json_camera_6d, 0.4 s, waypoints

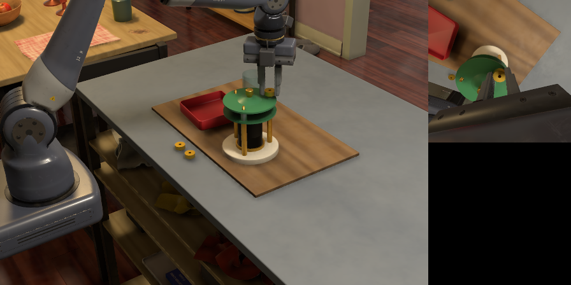R 128 -122 1486, 4 85 52, 97 9 -22, 23. Base. Camera 842, -4 -85 -52
{"arm": {"position": [0.128, -0.122, 1.486], "rotation": [0.236, -0.513, 0.825, 0.971, 0.085, -0.225], "gripper": 0.023}, "base": [0.000, 0.000, 0.000]}

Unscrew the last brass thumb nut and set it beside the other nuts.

{"arm": {"position": [0.127, -0.125, 1.483], "rotation": [-0.482, -0.431, 0.763, 0.875, -0.283, 0.393], "gripper": 0.000}, "base": [0.000, 0.000, 0.000]}
